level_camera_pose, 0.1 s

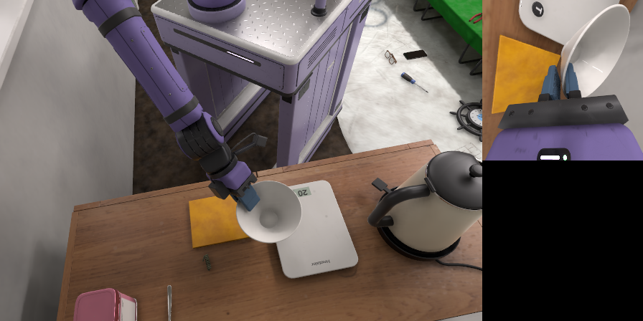R -27 618 292, 46 81 -37, 63 -58 -51, 13. Camera 713, -6 84 54, 100 7 0
R493655323546581463563442449013

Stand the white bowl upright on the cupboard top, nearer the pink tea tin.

R481653323541581458557441443000
